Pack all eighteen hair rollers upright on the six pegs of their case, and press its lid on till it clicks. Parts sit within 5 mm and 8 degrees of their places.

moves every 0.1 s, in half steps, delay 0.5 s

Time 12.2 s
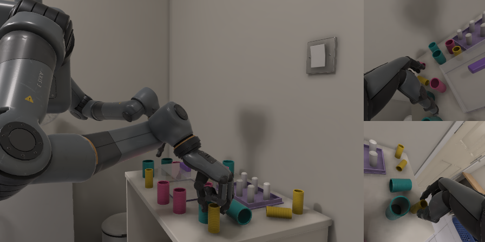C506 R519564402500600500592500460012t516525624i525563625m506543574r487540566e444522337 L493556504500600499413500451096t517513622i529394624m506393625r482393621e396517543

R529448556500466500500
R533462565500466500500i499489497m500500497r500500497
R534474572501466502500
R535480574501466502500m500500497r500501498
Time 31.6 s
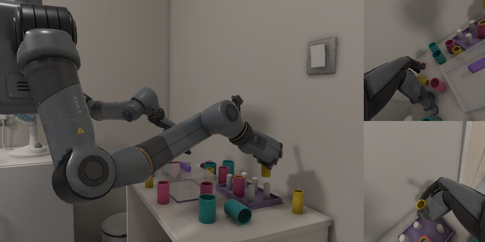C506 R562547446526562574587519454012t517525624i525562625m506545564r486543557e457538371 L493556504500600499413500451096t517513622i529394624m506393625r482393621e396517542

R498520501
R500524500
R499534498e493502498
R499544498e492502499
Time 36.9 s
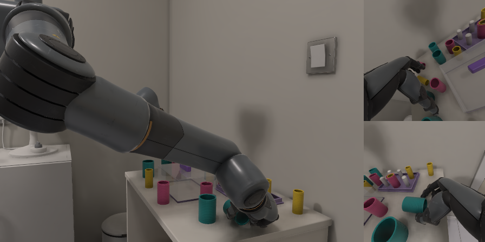C506 R538574412471570565595511530026t517515624i526571625m506543575r487541566e462499328 L493556504500600499413500451096t517513622i529394624m506393625r482393621e396517543

R500470507490494490500i499489498m500500497r500500497
R502466513484490482500m500500497r500500497
R502464523479488478500m500500497r500500497
R501466532478488477500
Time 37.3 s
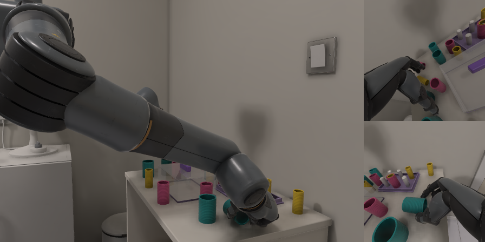C506 R538573412471570565595512530024t516516623i526570625m506543572r487541564e462497328 L493556504500600499413500451096t517513622i529394624m506393625r482393621e396517543

R500470537478486477500t503511498m500500497r500501498
R503472538477486475500
R506472538477488475500
R503474538477488475500t502511499m500501498r500501499
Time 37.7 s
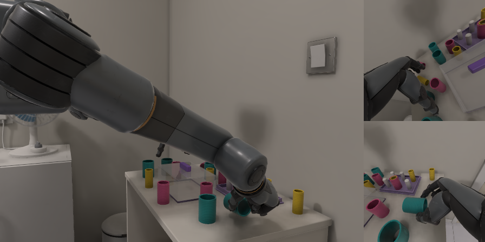C506 R538567414474579556594506535024t515517624i526570625m506544568r487541560e465489326 L493556503500600499413500451096t517513622i529394624m506393625r482393621e396517542

R501476539477486475500
R503476540477486475500
R501476539477486475500
R501476539477486475500
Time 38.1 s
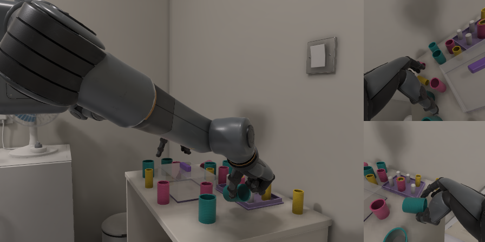C506 R539560421485591539590496544024t516517623i526570625m506544565r487542558e465494328 L493556503500600499413500451096t517513622i529394624m506393625r482393621e396517542

R501476539477486475500
R501478539477488475500
R501478539478488477500
R500478540478486477500
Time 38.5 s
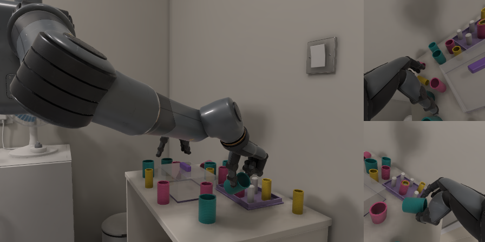C506 R540555429501598521583488554024t516517624i526570625m506545564r486542557e469499332 L493556504500600499413500451096t517513622i529394624m506393625r482393621e396517542

R500478540477486475500
R501480539477486475500
R500480537477486475500
R500482540477486475500
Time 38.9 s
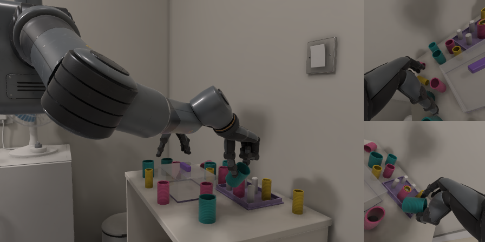C506 R541550437518598504575483564024t516517624i526570625m506545564r486542557e475503339 L493556504500600499413500451096t517513622i529394624m506393625r482393621e396517542

R501486542478488477500
R500490540476488478500
R499502536478488477500
R500512530480488480500
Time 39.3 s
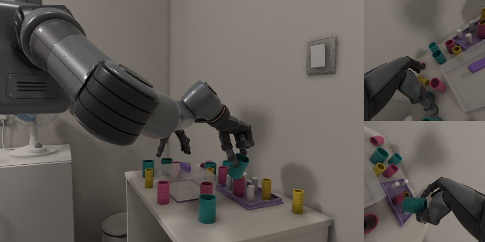C506 R542545445537592490564482575024t516517624i526570625m506545564r486542557e482506346 L493556504500600499413500451096t517513622i529394624m506393625r482393621e396517542

R499518516488492487500
R499516506494496492500
R500510500498498497500
hold
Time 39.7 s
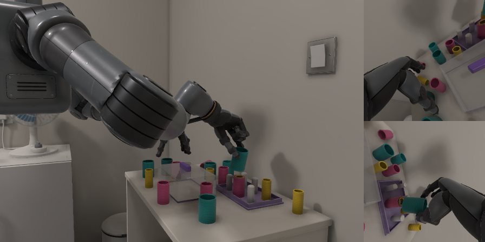C506 R543542453554581479554486583024t516517624i526570625m506545564r486542557e487509356 L493556504500600499413500451096t517513622i529394624m506393625r482393621e396517542

hold
hold
hold
R500504503492500499500e508496511
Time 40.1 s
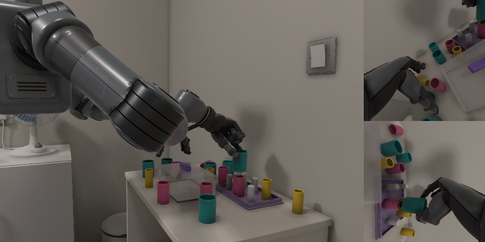C506 R543545456563574475548488587024t516517624i526570625m506545564r486542557e487511358 L493556504500600499413500451096t517513622i529394624m506393625r482393621e396517542

R499510508486500498500
R500512507
R500512503497500500500
R499514498
R499516498
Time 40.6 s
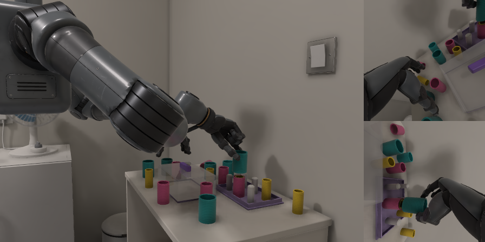C506 R543546456563574475548489587024t516517624i526570625m506545564r486542557e488510359 L493556504500600499413500451096t517513622i529394624m506393625r482393621e396517542

R500518500
R498522501
R500534500
R502544499
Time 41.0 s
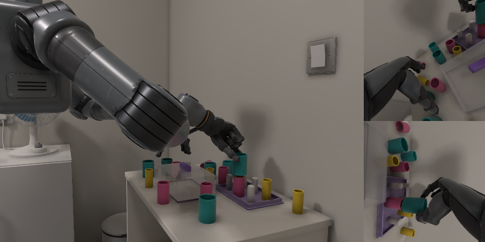C506 R543548457564571470548494588024t516517624i526570625m506545564r486542557e488511361 L493556504500600499413500451096t517513622i529394624m506393625r482393621e396517542

R500548500
R499544498
R500530500e500504503
R498518501
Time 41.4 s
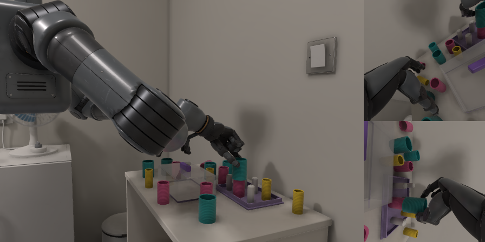C506 R543553457564571470548494588024t516517624i526570625m506545564r486542557e487513362 L493556504500600499413500451096t517513622i529394624m506393625r482393621e396517542

R500508500t503511498
hold
hold
hold
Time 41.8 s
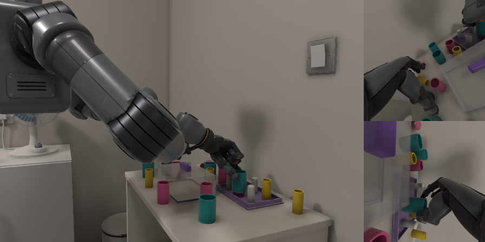C506 R543563456563571470548494587024t516517624i526570625m506545564r486542557e486516363 L493556504500600499413500451096t517513622i529394624m506393625r482393621e396517542

Rt501506500i499494499 L500490500500502500500
R500502500t499500500i500499500 L501478504500506500500
Rt500499500i500501500 L502470526500514500500
Rt500499500i500502500 L504468549500524500500
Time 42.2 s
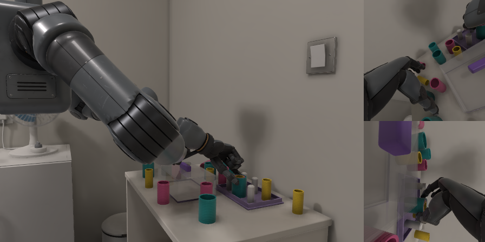C506 R543564457564571470548494587024t517517623i526570625m506545564r486542557e486516363 L493556504500600499413500451096t517513622i529394624m506393625r482393621e396517542

R498496501t500498500i500502500 L506472568500530500500
R498492501t500497500i500503500 L507478580500532500500
R500482500t500495500i501508500m500499504r500499504 L508482581500534500500
R497472500500498503500t501498500m500499507r500499505 L509482583500534500500
